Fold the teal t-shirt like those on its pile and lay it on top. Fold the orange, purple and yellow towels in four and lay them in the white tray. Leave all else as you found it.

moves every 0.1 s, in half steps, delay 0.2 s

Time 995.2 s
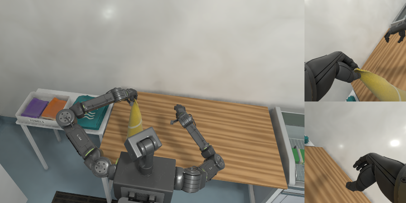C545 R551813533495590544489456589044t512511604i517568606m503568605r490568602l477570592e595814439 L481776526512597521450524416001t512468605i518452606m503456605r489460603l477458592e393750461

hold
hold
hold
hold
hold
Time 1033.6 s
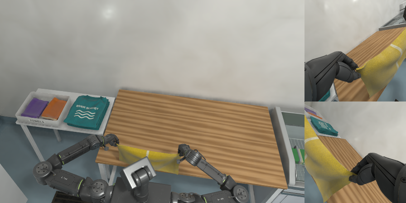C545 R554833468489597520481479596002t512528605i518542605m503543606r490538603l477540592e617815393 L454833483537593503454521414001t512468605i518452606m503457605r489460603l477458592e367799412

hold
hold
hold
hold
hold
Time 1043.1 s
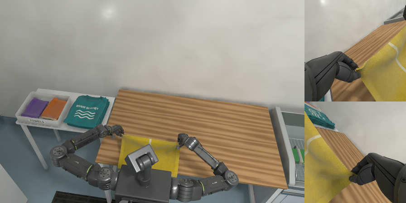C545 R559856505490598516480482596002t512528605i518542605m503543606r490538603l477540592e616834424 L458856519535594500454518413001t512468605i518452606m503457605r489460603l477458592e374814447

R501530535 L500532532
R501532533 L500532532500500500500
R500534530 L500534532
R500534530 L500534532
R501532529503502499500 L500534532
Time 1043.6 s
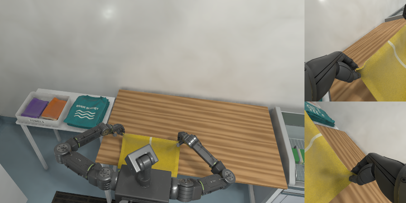C545 R560862512490599514479484597002t512528605i518542605m503543606r490538603l477540592e614837428 L459862526534594499454516413001t512468605i518452606m503457605r489460603l477458592e378816453

R501532529 L500532532
R501532529 L500534532501500498500
R500532530502500501500 L500532532
R500532530 L500534532503500499500e530508536
R500530530 L498530532e530504536
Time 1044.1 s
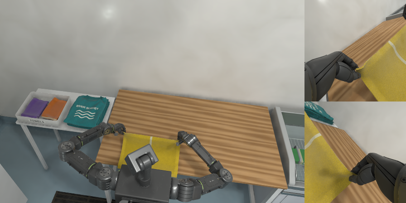C545 R561869519490598515480484597002t512528605i518542605m503543606r490538603l477540592e611841431 L460869533535594499454516413001t512468605i518452606m503457605r489460603l477458592e381818458

R500520530 L500520532
R501510529 L500508532
R501500529 L500502532
R501498529 L500500532
R500498530 L500502532
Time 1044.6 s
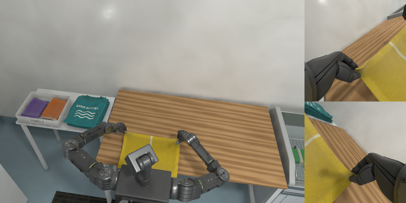C545 R561874525490598515480483596002t512528605i518542605m503543606r490538603l477540592e608843434 L461874539535594500454517413001t512468605i518452606m503457605r489460603l477458592e385820463

R500500530 L500502532
R500500530 L500500532
R500500526 L499500528
L499500519
R498500506
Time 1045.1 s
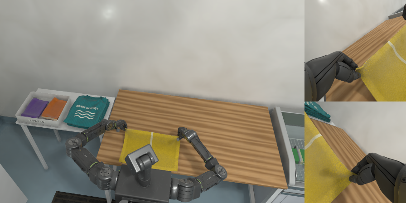C545 R562873532490598515480483596002t512528605i518542605m503543606r490538603l477540592e605843438 L462874546535594500454517413001t512468605i518452606m503457605r489460603l477458592e389821467

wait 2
R496500498
hold
L495504502
L494504504
hold
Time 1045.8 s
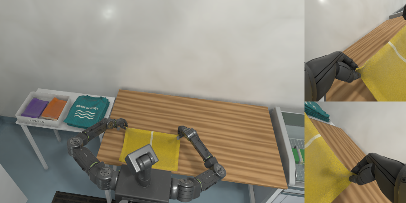C545 R563873534490598515480483596002t512528605i518542605m503543606r490538603l477540592e604843440 L462873548535594500454518413001t512468605i518452606m503457605r489460603l477458592e390822468

hold
hold
R499500508 L497502512
R500500520 L500502522
R501502529 L502504531
R501502533 L502504536
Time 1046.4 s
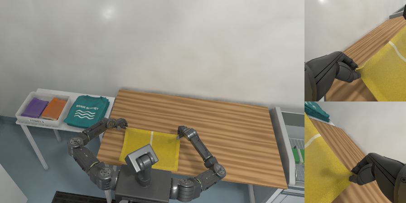C545 R563873535490598515480483596002t512528605i518542605m503543606r490538603l477540592e604843440 L462873549535594500454518413001t512468605i518452606m503457605r489460603l477458592e391822469

R501502533 L502504538
R501500533 L501502535
R501502533 L501502535
R501502533 L501502535
R501502533 L502504536
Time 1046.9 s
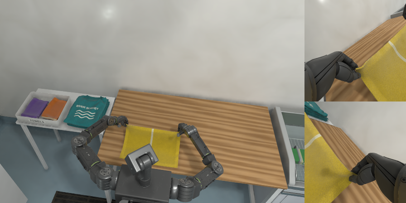C545 R564873541489598515480483596002t512528605i518542605m503543606r490538603l477540592e601843445 L463874556535594500454517413001t512468605i518452606m503457605r489460603l477458592e396824473

R501500533 L501504535
R502502531 L501504535
R500500526 L500502530
R497500507503500499500e505492498 L498502510e524490516
R494500484 L495502487501500498500e499484502
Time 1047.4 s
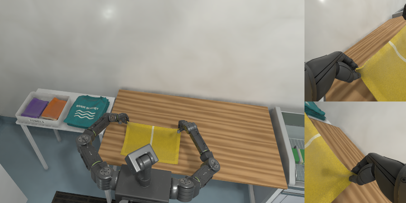C545 R565874549489598515480483596002t512528605i518542605m503543606r490538603l477540592e596842450 L464874563535594500454517413001t512468605i518452606m503457605r489460603l477458592e402826477

R493500465503500499500 L492502468503500499500
R492500456502500501500 L491502459
R491502455502500501500 L490502457503500499500
R491502455502500501500 L492502458
R489502454502500501500 L489504459502500496500
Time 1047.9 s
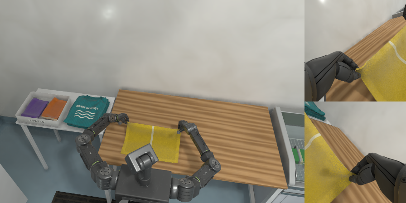C545 R564874547490598517480482596002t512528605i518542605m503543606r490538603l477540592e598841448 L464874561535594501454518413001t512468605i518452606m503457605r489460603l477458592e400825475

R491500455 L489502459
R491502455502500501500 L489502459
R490502457 L489504459503500499500
R491506459503502499500 L491506464504500500500
R490508466505504498500 L491510470506500500500
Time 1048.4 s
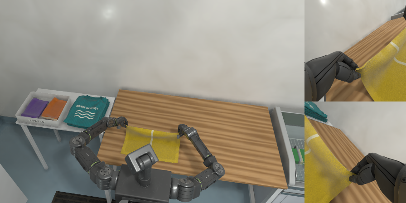C545 R563874538489598518480480596002t512528605i518542605m503543606r490538603l477540592e603843441 L462874552536593503455520413001t512468605i518452606m503457605r489460603l477458592e393823470

R492512468505504498500 L491512475506500500500
R492512473507506499500 L490514476507500503500
R492514473505506498500 L490514476507500503500
R492514473505506498500 L491514475508500501500e493490495
R493514471505506498500 L492514473508500501500
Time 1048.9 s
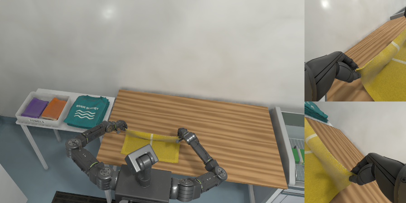C545 R562875531491597522482477596002t512528605i518542605m503543606r490538603l477540592e606845436 L462875546535593507455523414001t512468605i518452606m503457605r489460603l477458592e388822466

R492514473505506498500 L493512475506500500500
R493510480504504500500 L494508484
R494506489 L495506491502500501500
L494504498
hold
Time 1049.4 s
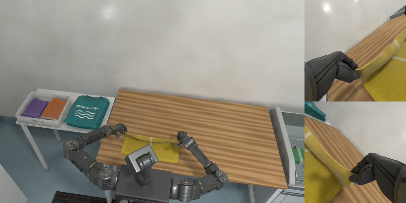C545 R562878526493596526486473595001t512528605i518542605m503543606r490538603l477540592e607848431 L461878541534593512455527415001t512468605i518452606m503457605r489460603l477458592e385821463

hold
hold
hold
hold
hold
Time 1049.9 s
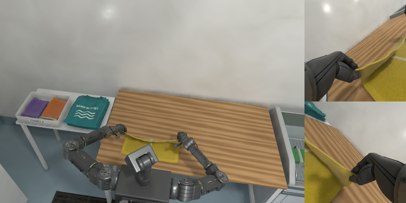C545 R561878526493596527487473595001t512528605i518542605m503543606r490538603l477540592e607848431 L461878540534593512455528415001t512468605i518452606m503457605r489460603l477458592e385822462

hold
hold
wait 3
R495510487504500500500 L492510492504500500500
R492518477511500500500 L492520484510500498500
R492524468513500501500 L490526476514500497500
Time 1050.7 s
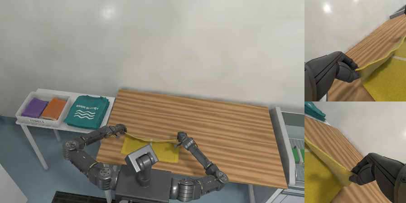C545 R561878526493596527487473595001t512528605i518542605m503543606r490538603l477540592e607848431 L461878540534593512455528415001t512468605i518452606m503457605r489460603l477458592e385822462

R490526466514500502500 L492526473516502498500
R491528464514500502500 L492528473516502498500
R490530466514500502500 L492528473516502498500
R492530466514500502500 L492530473516500498500
R490530466514500502500 L492530473517500496500
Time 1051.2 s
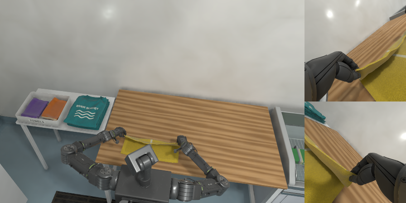C545 R561882521492593535487465593001t512528605i518542605m503543606r490538603l477540592e608851424 L460882536535592520455535418001t512468605i518452606m503457605r489460603l477458592e382827458

R492528466514500502500 L492530473517500496500
R492528466514498502500 L492528473516500498500
R493526469514500502500 L491526475514500497500
R493526471513500501500 L492526477514500497500
R493522475513500501500e501508455 L492524477514498497500
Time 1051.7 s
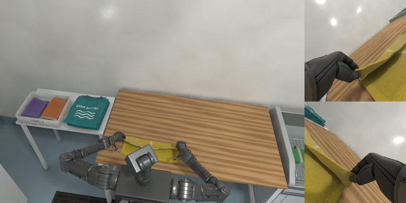C545 R560887515491589544488455588001t512528605i518542605m503543606r490538603l477540592e608856415 L459888531537588530456545422001t512468605i518452606m503457605r489460603l477458592e380837449

R493520475513500501500e499508456 L493522475514498497500
R493520475513500501500e497510455 L495522476514498497500
R493520475513502501500 L495522476514498497500
R495520476513502501500 L494522478513498499500
R495522476511502500500 L492522477513498499500
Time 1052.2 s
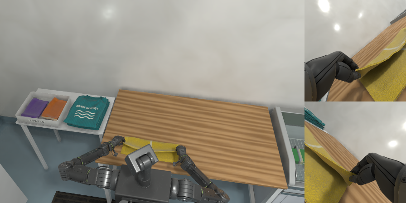C545 R559891510490585552488447584001t512528605i518542605m503543606r490538603l477540592e607860407 L459892527538584539457553427001t512468605i518452606m503457605r489460603l477458592e380846441

R495522476513500501500 L492522477514498497500
R495520476513500501500 L492522477514498497500
R495520476513500501500 L493522475514498497500
R494520478511502500500 L492522477512498498500
R493520480511502500500 L493522480510498498500
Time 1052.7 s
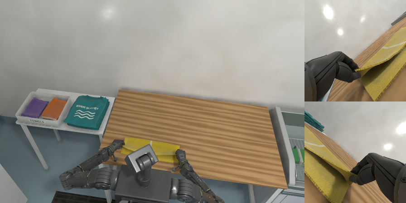C545 R558895505489580559489440579001t512528605i518542605m503543606r490538603l477540592e602866398 L458895523538580547458560432001t512468605i518452606m503457605r489460603l477458592e383856431

R494518482509500499500 L494520484510500498500
R495516485507500499500 L495518485
R496514488506500500500 L496516488505500498500
R496514488506500500500 L496516488505500498500
R496514488506500500500 L496518488505500498500
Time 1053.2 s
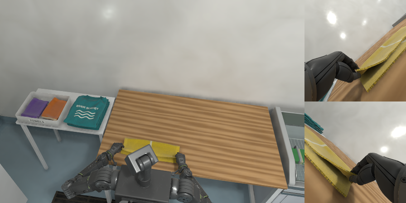C545 R558899501489576565489435575001t512528605i518542605m503543606r490538603l477540592e596871390 L457899519539575553460566436001t512468605i518452606m503457605r489460603l477458592e387864422

R496514488506500500500 L495516487508500497500
R494514489506500500500 L495516487
R497510492 L495512491
hold
hold
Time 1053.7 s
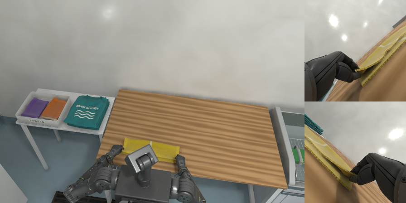C545 R557901499489573568490431572001t512528605i518542605m503543606r490538603l477540592e590875385 L457901517540573556461569439001t512468605i518452606m503457605r489460603l477458592e391868417

hold
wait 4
R498498499 L499504497
hold
hold
hold
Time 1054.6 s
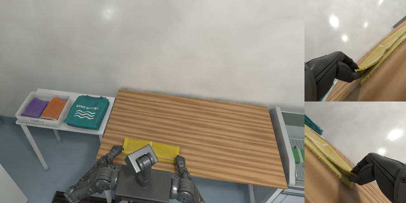C545 R557902499489572568490431571001t512528605i518542605m503543606r490538603l477540592e588875384 L457902516540572556461569439001t512468605i518452606m503457605r489460603l477458592e392869416

R497500497 L497502497
R496500494 L497502492
R498500490 L496504490
R498502490 L494504489
R498502488 L494504489
R498502490 L493504491
